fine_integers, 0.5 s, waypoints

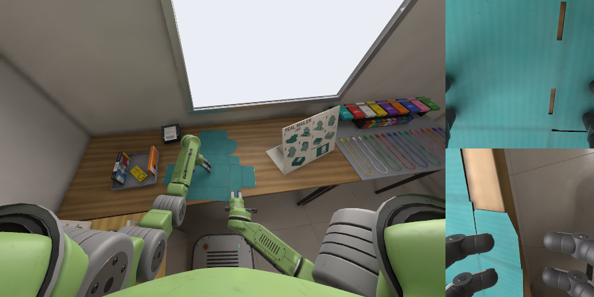R 323 -72 23, 50 -3 -86, -86 5 -50, 41, tips 18 -29 130, 18 29 131, -18 29 131, -18 -29 131. L 531 141 14, 0 0 -100, 6 100 0, 126, tips 19 74 146, 18 -74 146, -18 -74 146, -18 75 146. Base. Camera 104 -2 830, 57 -1 -82, -2 -100 0
32264,-7222,2283,-18700,19887,-5354,4131,1842,-2876,13024,1842,2855,13087,-1842,2854,13087,-1842,-2869,13079,53060,14056,1441,-918,-31374,7,12610,1861,7448,14637,1842,-7438,14640,-1842,-7443,14638,-1842,7455,14632,0,0,0

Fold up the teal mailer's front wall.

32345,-7212,555,-18743,19884,-5455,4129,1842,-2886,13026,1842,2877,13047,-1842,2876,13047,-1842,-2822,13018,51823,9057,337,-912,-31386,13,12216,1842,7401,14657,1842,-7408,14653,-1842,-7408,14653,-1842,7295,14711,-2,-34,1
